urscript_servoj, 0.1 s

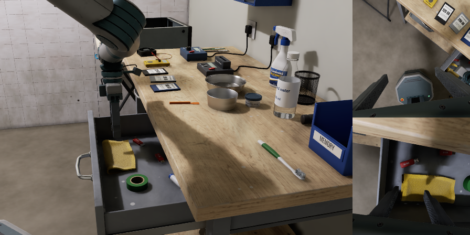R joints 37 49 -74 96 53 -78 95, 450 -356 64, -12 -11 -99, -70 -69 17, 68. L joints 91 10 -93 88 -89 87 -102, 604 -39 432, 0 0 -100, 0 -100 0, 128. Torso joints 834. Camera -380 -1073 603, 79 46 -41, 51 -86 2
servoj([0.6384, 0.8544, -1.2986, 1.6779, 0.9250, -1.3612, 1.6527]) # right
rq_move(119) # right
servoj([1.5910, 0.1801, -1.6242, 1.5446, -1.5512, 1.5217, -1.7776]) # left
rq_move(0) # left
set_torso([0.834])

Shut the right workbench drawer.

servoj([0.6199, 0.9973, -1.2539, 1.8396, 0.9560, -1.3193, 1.6573]) # right
rq_move(108) # right
